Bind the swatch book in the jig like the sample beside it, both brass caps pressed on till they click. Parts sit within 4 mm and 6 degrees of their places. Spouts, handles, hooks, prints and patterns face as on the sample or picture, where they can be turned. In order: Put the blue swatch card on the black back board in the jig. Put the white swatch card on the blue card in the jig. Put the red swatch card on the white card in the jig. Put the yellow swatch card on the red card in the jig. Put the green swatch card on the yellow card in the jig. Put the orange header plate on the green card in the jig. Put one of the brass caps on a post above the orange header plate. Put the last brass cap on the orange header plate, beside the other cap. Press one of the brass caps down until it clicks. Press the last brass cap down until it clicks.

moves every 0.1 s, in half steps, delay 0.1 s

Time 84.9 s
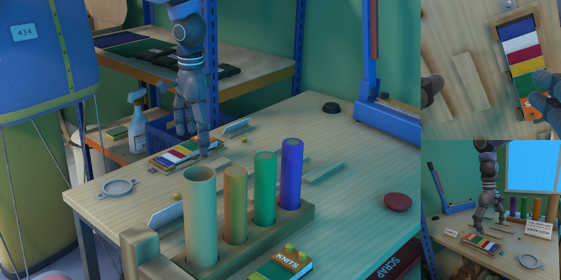C526 R484630516500600500468500595103t500432677i515558678m485558678e402507455

R490496457500534500500t500509500i500488494m500488494e473508476
R490498457498534501500t500510500i500488488m500488488
R490498457498534501500t500510500i500487484m500487484
R490498457500534500500t500510499i500489488m500489488
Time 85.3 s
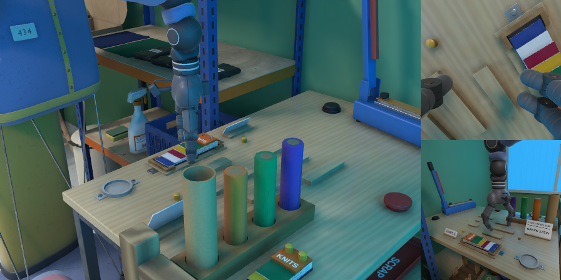C526 R482629506500600500493500600076t500443677i515542672m485542672e396506451

R490498459499536498500t500511492i500489493m500490493
R490498457497536499500t500512487i500490498m500491498
R490498459498534501500t500512483i500488499m500488499
R492498458500534500500t500511489i500495500m500495500e479498489
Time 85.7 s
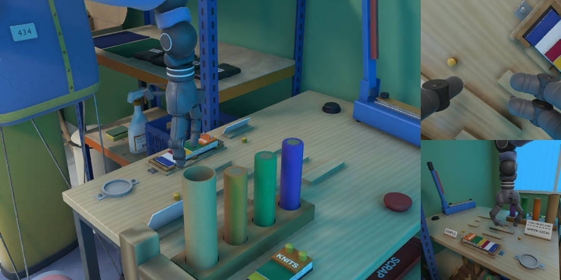C526 R480629497500600500520500598048t500457670i515528660m485529660e390509446

R490498459500534500500t500509494i500495500m500495500e477480496
R490498459498534501500t500507499i500497500m500497500e479482495
R490506459498534501500t500506500e480502488
R492518462500530500500t500505500
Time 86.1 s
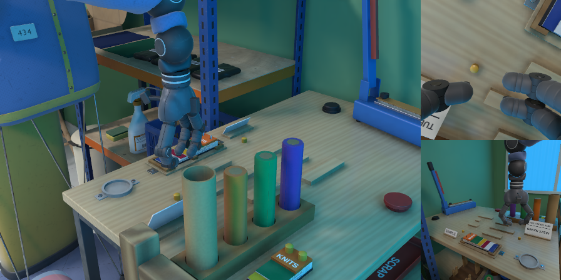C526 R478630487500600500544500590029t500470658i515521660m485521660e385507444

R493532471500522500500t500507500
R495540483500514500500
R498542494498508501500t500501500i500499500m500499500
R499534503t500504497i500495498m500495498
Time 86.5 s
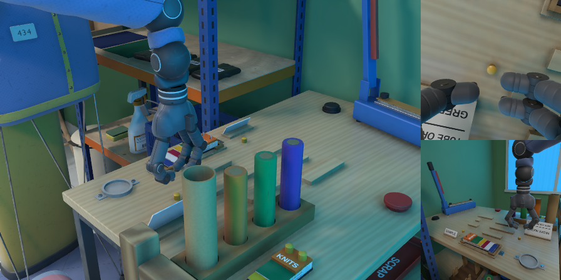C526 R476636480500600501559500581020t500477659i515519660m485520660e382512441

R500520504t500502499i500499500m500498500
R499508503t500502500i500501500m500501500
Ri500503501
Rt500500501
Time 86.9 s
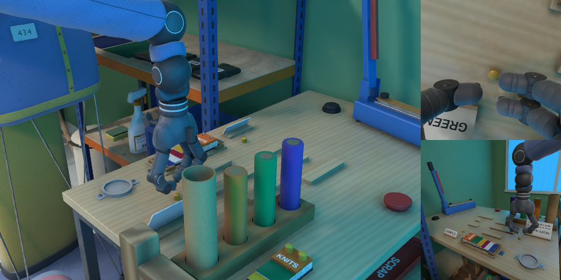C526 R476642480499600500560501580015t500479658i515517659m485517659e384515440

hold
hold
R496512506499492498500e499506498
R493526509501486497500e501510497
R492534507502486499500e505520496
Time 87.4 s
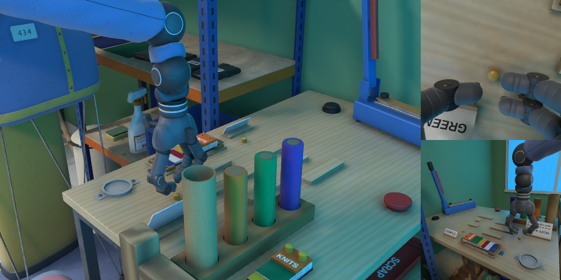C526 R476643480500600500558500581017t500479658i515519660m485519660e384515440

R495532504500492500500
R497526503
R499514503
R501504502
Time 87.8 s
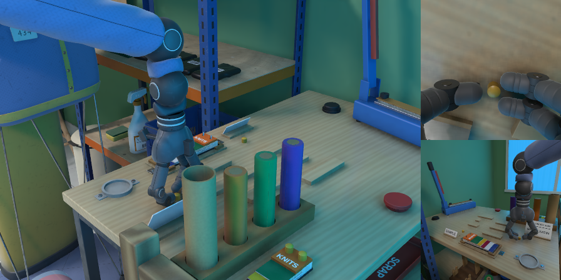C526 R475650481500600500553500585017t500479658i515519660m485519660e385519440

hold
hold
Rt500505500i500496500m500496500
Ri500495500
Rt500505500m500496500
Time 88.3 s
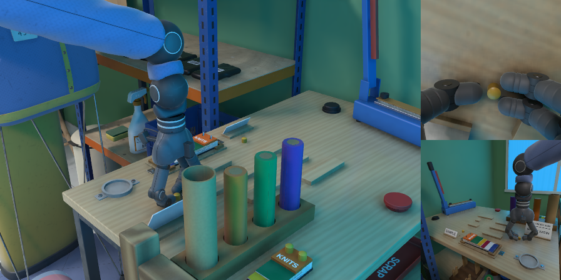C526 R475651481500600500553500585016t500480658i515519660m485519660e385519439

Rt500503500i500495500m500495500
Rt500503500i500495500
Rt500503500m500496500
Rt500499500i500495500m500495500
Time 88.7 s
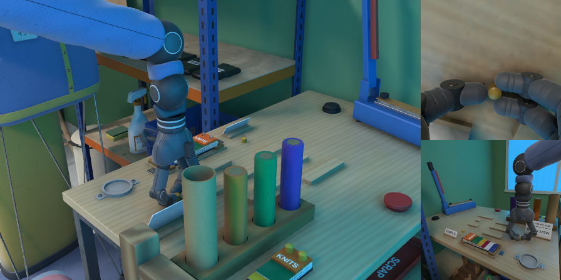C526 R475651481500600500553500585005t500485658i515513660m485513660e385519439

Rt500498500i500495500
Rm500495500
R499500503t500502499i500500499m500500499
Rt500505499i500500499m500500499
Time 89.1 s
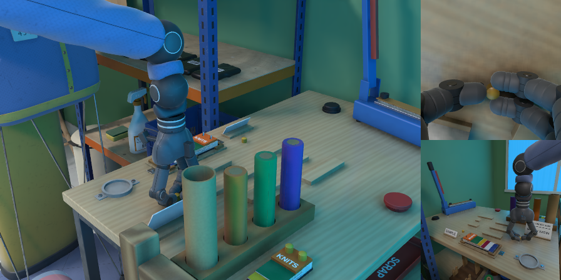C526 R475651481500600500553500585003t500484659i515509660m485509660e385519439

hold
R500496504t500504499i500499499m500499499
R500480504i500498499
R501458508
